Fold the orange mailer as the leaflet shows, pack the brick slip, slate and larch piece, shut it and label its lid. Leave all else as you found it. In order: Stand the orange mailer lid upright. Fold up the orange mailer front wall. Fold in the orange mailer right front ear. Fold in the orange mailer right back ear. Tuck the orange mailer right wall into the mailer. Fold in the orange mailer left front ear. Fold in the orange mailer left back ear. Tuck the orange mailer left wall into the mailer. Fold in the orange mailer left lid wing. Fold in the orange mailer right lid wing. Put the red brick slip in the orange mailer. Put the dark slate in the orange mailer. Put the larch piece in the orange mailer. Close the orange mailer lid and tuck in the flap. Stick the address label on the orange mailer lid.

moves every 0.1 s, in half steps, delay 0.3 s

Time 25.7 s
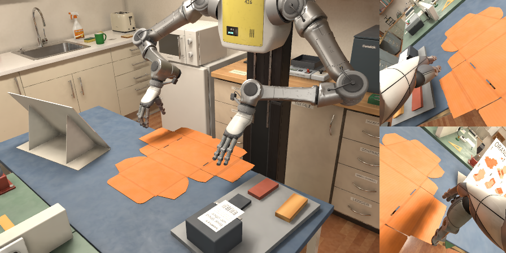C527 R449667605510599510432514428104t509490633i525612635m506613635r489613631e435597702 L532667526510599510568486572040t530399605i528347608m505336612r481348610e634613530

Rt510564500i503529484m500527494r498515495 Li500499498
Rt517594481i503534476m499537488r495528487 Li501498497
Rt517586467i503529476m499535483r493535479
Ri502517483m499526482r495522485
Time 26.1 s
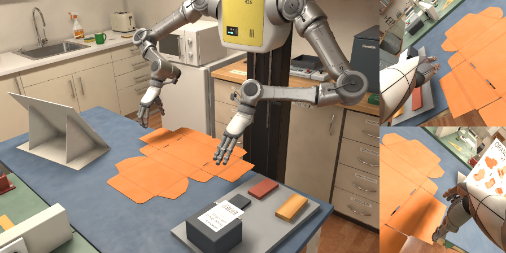C527 R449667605510599510432514428093t512515638i526626629m506623634r488618630e435597702 L532667526510599510568486572039t530396602i528347608m505334610r481344606e634613530

Ri501508491r497511491 Li500499499
Rt502508492m500508492r499507493
Rt501505494i500501498
R516504499498498502500i500501499 L499498494500508500500
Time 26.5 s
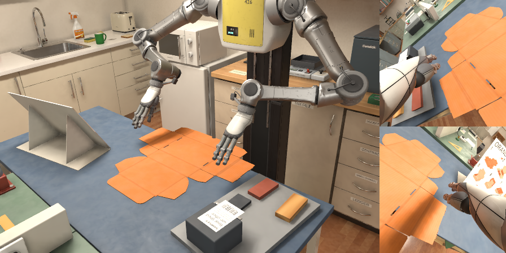C527 R449667605510599510432514428043t529599607i529654606m505662614r482650611e435597702 L532667526510599510568486572039t530395601i529345605m505334610r481344606e634613530

R546516493495494505500 L497496479500522500500
R567524487493492505500 L495496467500532500500
R573526486493492505500 L496498465500536500500
R573526486491492507500e530550480 L494498465500536500500
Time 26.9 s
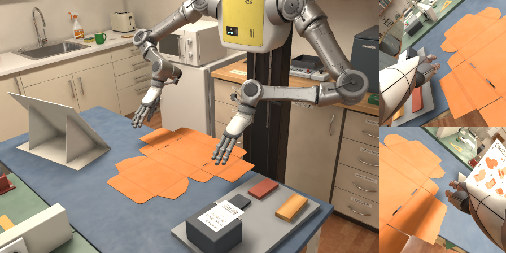C527 R451668604509599509432513427040t530604601i529655604m505665610r481656606e435598702 L532667525510599510572486568039t530395601i529345604m505334610r481344606e634612529

R573528488491490507500 L496496465500536502500
R573528488491490505500 L494496465502536502500
R573526488493490505500 L494496465502536500500
R571526485493492505500 L494496465500536500500
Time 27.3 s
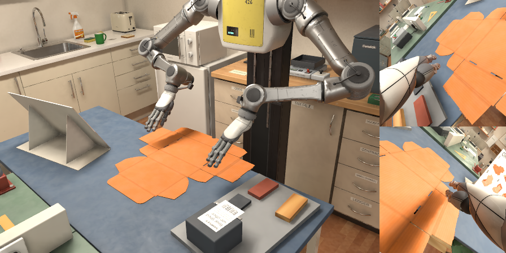C527 R468674600503600503437504422040t530604601i529655605m505665610r481656606e443611698 L531667516513599506588486545039t530395601i529345604m505334610r481344606e635601522

R571528485491492505500e538542480 L494496465500536502500e483452469
R571528487491490505500 L496496465500536502500
R571528489491490505500 L496496465500536500500
R571526489491492505500 L493496466500534500500
